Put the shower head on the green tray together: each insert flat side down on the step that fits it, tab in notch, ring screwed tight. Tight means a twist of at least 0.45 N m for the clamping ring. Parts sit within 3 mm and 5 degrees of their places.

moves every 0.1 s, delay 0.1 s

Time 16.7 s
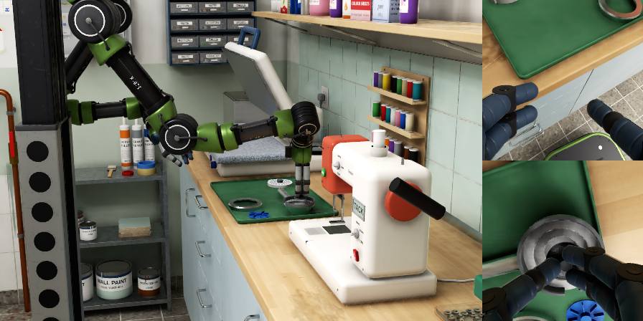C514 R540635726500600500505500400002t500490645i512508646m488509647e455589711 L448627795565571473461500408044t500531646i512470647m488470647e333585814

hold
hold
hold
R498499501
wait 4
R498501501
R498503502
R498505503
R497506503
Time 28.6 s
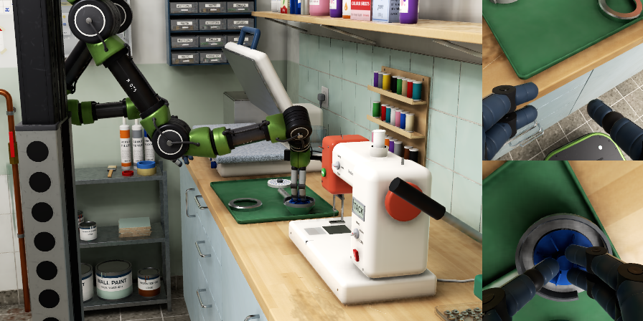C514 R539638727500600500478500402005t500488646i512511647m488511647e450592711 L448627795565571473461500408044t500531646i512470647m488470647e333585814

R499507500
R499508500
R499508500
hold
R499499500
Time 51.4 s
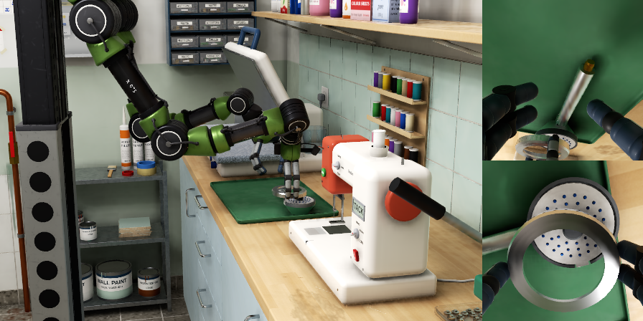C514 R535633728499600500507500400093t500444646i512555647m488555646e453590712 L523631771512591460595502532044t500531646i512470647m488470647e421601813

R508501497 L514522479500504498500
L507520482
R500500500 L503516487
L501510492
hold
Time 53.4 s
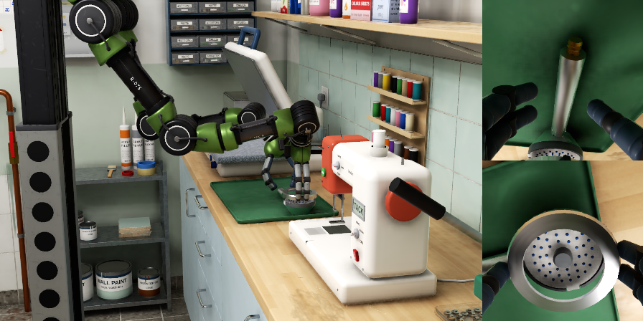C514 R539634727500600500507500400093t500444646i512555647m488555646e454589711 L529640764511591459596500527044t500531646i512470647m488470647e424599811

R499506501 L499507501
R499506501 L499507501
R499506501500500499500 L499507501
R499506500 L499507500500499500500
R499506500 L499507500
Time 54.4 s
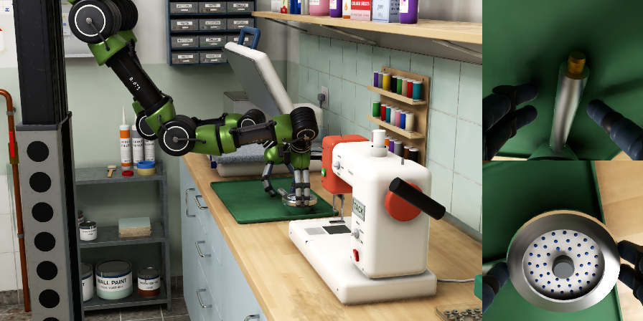C514 R539638727501600500507500400093t500444646i512555647m488555646e454590711 L529645764512591460596500528044t500531646i512470647m488470647e424600811

hold
hold
hold
hold
R499500501500503500500t500517500i500486501m500483501 L499500500t500495500i500505500m500505500
R499500501500507500500t500518500 L499501500499501500500
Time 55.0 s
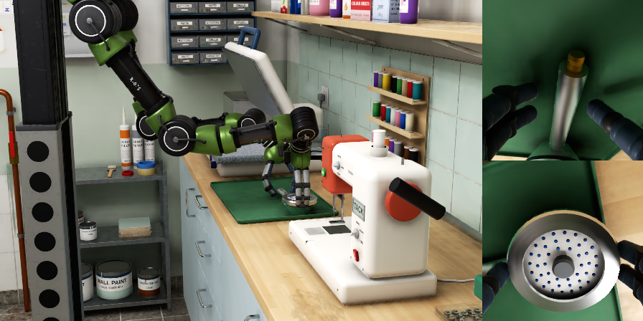C514 R539638727500600500506500400093t500445646i512555647m488555646e454590711 L529644764512591460596500528042t500530646i512471647m488471647e424600811

R499500501500517500500t500518500i500485501 Lt500495500i500505500m500505500
R499500501500528500500m500482501 Lt500495500i500505500m500505500
R499500500500542500500 Lt500495500i500505500m500505500
R498500500500554500500 Lt500495500i500506500m500506500
R498500501500562500500 Lt500495500i500506500m500506500
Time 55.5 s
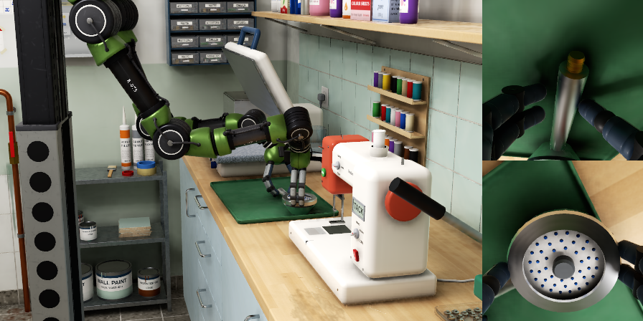C514 R539638727500600500475500403093t500445645i512555647m488555647e450592711 L529645764511590459596500527027t500523646i512478647m488478647e424600811

R498500501500566500500 Lt500499500i500506500m500506500
R498500501500568499500 Li500506500m500506500
R498500502500565499500 L499500501i500506500m500506500
R499500502500548498500 Li500506500m500506500
R499500502500529498500 Li500501500m500506500
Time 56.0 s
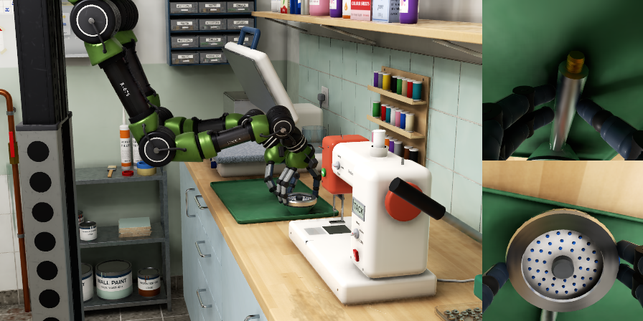C514 R539638727499600500408499461093t500444645i512554647m488554647e438598715 L529645764511590459596500527018t500522646i512486647m488487647e424600811

Lm500506500
R500500502 Lt500496499i500504499m500503499
Lt500489496i500510496m500507496
Lt500483493i500514494m500511494
R499500502500500500500 Lt500482493i500515494m500513494
Rt500514501i500490501m500488501
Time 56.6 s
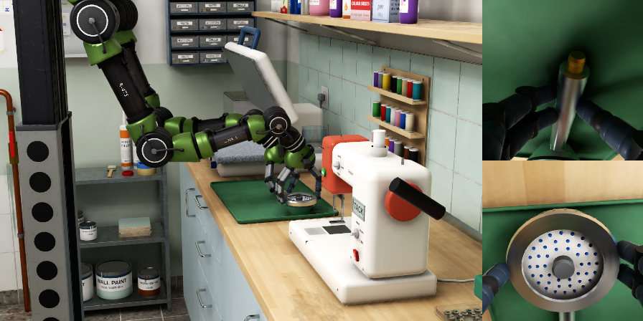C514 R539638727500600500404500472093t500444645i512554647m488554647e437598715 L529645764511590459596500527014t500520645i512488647m488491646e424600811

R499499502500499500500t500505500i500497500m500496500 Li500515494
R499499501500498500500t500499500i500501500m500501500
R499497501500497500500t500498500i500502500m500502500
R499495501500496500500t500497500i500503500m500503500
R499490501500495500500t500497500m500503500
R499485501500493500500m500502500
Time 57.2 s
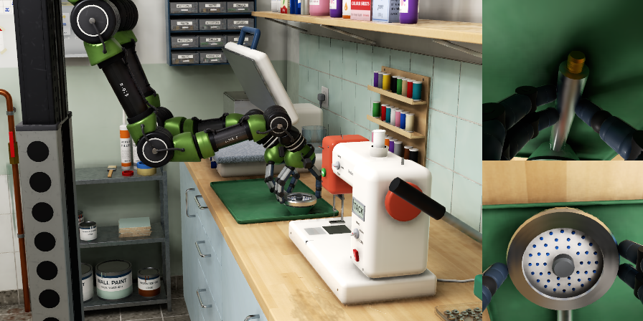C514 R539637727500600500405500468100t500441645i512558647m488558647e438598715 L529645764511590459596501527014t500520645i512488647m488491646e424600811

R499487500
R499491500i500501500
hold
hold
Rm500501500
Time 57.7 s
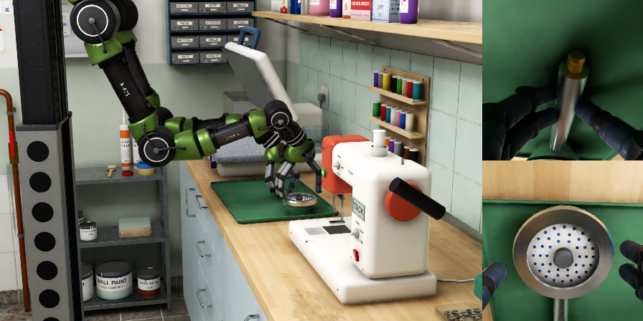C514 R539634727500600500407500464102t500439645i512559647m488559647e439598715 L529645764511590459596501527014t500520645i512488647m488491646e424600811

hold
R499499501500497499500t500505501i500497500m500496500
R499499501500485500500t500513501i500489500m500489500
R499500500500471500500t500513500i500489500m500489500
R499499500500460500500t500511499i500489500m500489499
R499499500500455500500t500507497i500494498m500494498
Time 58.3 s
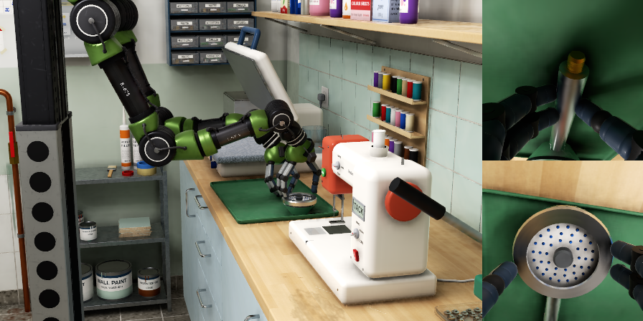C514 R539634727499600499418499443078t500453645i512548647m488548647e440597714 L529645764511590459596501527014t500520645i512488647m488491646e424600811

R500499501501452499500t500505500i500495500m500495500
R500499500501452499500t500503497i500498499m500495496
R500499501501451500500t500504500i500496500m500496500
R500498501501451500500t500510499i500491500m500492500
R500498501500451500500t500501500i500498500m500499500
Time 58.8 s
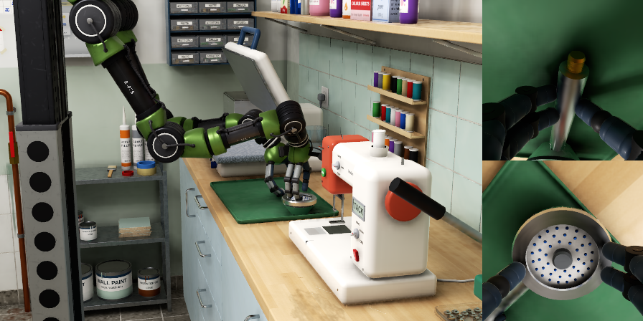C514 R539634727500600500468500405062t500461643i512541646m488540645e448593712 L529645764511590459596500527014t500520645i512488647m488491646e424600811

R499499500500452500500t500506498i500495499m500495498
R499500501500452500500t500510497i500492498m500492497
R499502501501454500500t500513497i500490499m500490498
R499506501501466500500t500494500i500505500m500504500
R499509501501484501500t500495499i500504499m500503499
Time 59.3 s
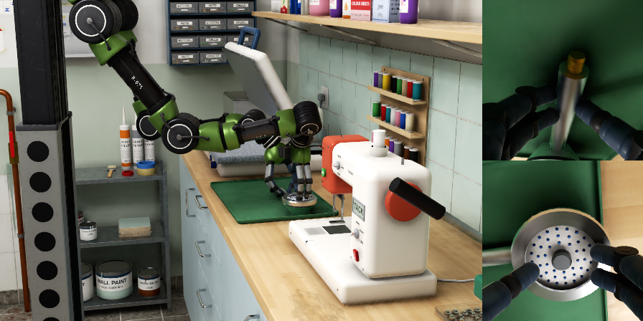C514 R539635727501600500529500404043t500471641i512532645m488531642e458587711 L529645764511590459596501527014t500520645i512488647m488491646e424600811

R499508501500514501500t500488500i500508497m500509499
R499506500500542500500i500507497
R498505500500563500500t500494500i500508498
R498504500500573500500t500495500i500507499
R498504501500577500500i500503500m500502501
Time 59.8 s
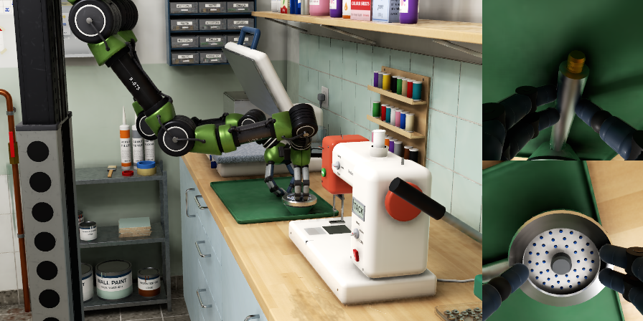C514 R539636726500600499482499402062t500461640i512541641m488539641e450592711 L529645764511590459596500527013t500520645i512488647m488491646e424600811

R498503502500578500500t500495501i500499501
R499503502500579499500m500503501
R499503502500575499500t500495501
R500499502500556498500t500494501i500499500
R500495502500529498500m500502500
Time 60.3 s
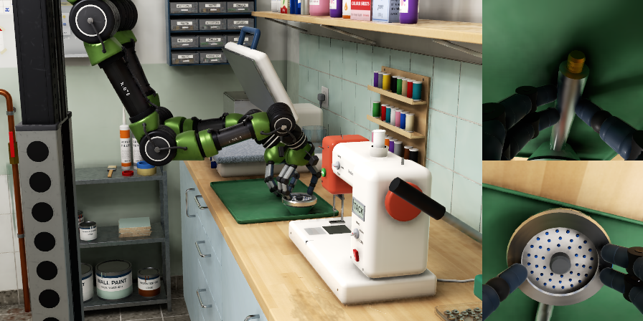C514 R539636727499600500409499460064t500460640i512541642m488540642e439598715 L529645764511590459596500527013t500520645i512488647m488491646e424599811

R501495502500492499500
R500495501500461499500t500498501
R500496501500439499500t500502500m500499500 Lt500484494i500516493m500511495
R500497500501429499500t500503500
R501497501501425499500
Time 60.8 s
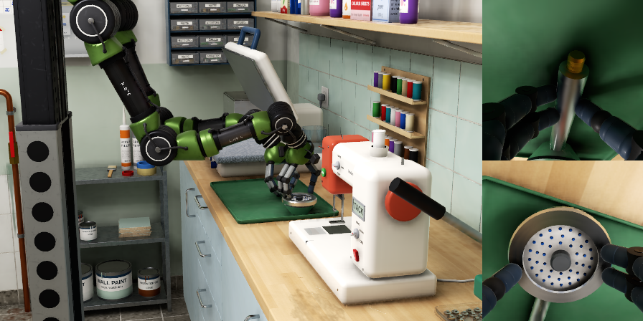C514 R539635727499600498433498425067t500457641i512541642m488541642e443596713 L529645764511590459596500527013t500520645i512488647m488491646e424600811

R501498501502423500500t500502500
R500498501502422500500
R500499501502426500500
R499502501502446500500
R499506502501472500500
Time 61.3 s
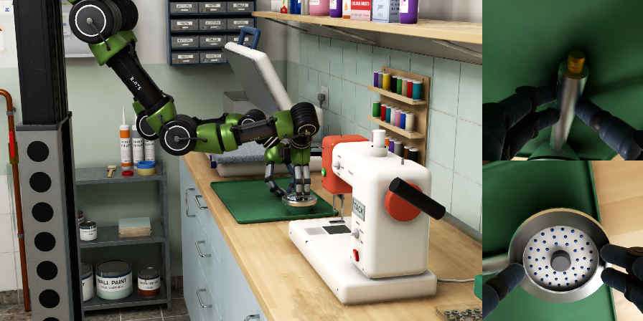C514 R539636727501600499525499403065t500458641i512541642m488541642e457587711 L529645764511590459596501527013t500520645i512488647m488491646e424600811

R499506501501509500500
R499504501500540500500
R499504500500562501500m500499500
R499504500500573501500
R498504501500577500500m500499500
